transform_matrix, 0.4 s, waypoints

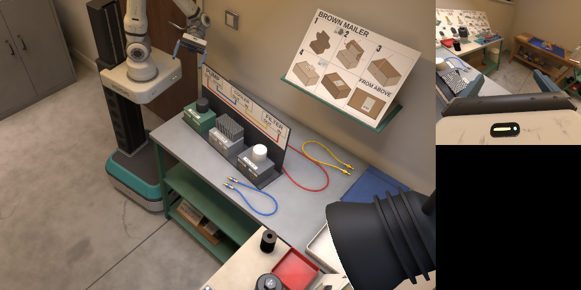R 369 -3 372, 33 -89 -32, -86 -42 29, 110. Base. Camera 1277 -1060 1374, -38 55 -75, 81 59 2
matrix: 0.396 -0.857 0.329 0.369 -0.181 -0.425 -0.887 -0.003 0.900 0.292 -0.324 0.372; gripper: 0.110
base: 0.000 0.000 0.000

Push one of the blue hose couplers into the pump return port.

matrix: 0.398 -0.856 0.329 0.371 -0.184 -0.426 -0.886 -0.005 0.899 0.292 -0.327 0.371
base: 0.012 0.003 -0.112
